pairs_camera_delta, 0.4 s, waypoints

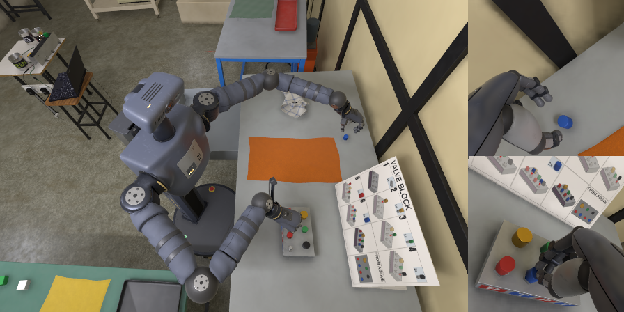R 226 267 965, 13 51 85, 95 17 -25, 0, tips 16 42 122, 23 54 124, 6 56 125, -10 40 66, -21 39 59. L 570 -130 1176, 10 52 85, -99 0 12, 45, tips 15 -17 125, 24 -77 126, 6 -77 125, -10 -40 66, -21 -39 60. Base. Camera 1919, -10 -52 -85

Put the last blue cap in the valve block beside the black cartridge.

R: position x=-1 y=-6 z=-11 rotation rx=-0.3 ry=-1.5 rz=+1.2 grip=+39 thumb thumb_x=-1 thumb_y=-25 thumb_z=+2 index index_x=+1 index_y=+21 index_z=+1 middle middle_x=+0 middle_y=+19 middle_z=+0 little little_x=+0 little_y=+0 little_z=+0 | L: position x=+10 y=+21 z=+34 rotation rx=+0.1 ry=-0.2 rz=+0.1 grip=-10 thumb thumb_x=+0 thumb_y=-5 thumb_z=+0 index index_x=+0 index_y=+5 index_z=+0 middle middle_x=+0 middle_y=+5 middle_z=+0 ring ring_x=+0 ring_y=+0 ring_z=+0 little little_x=+0 little_y=+0 little_z=+0 | base forward=+0 left=+0 turn_left=+0.0
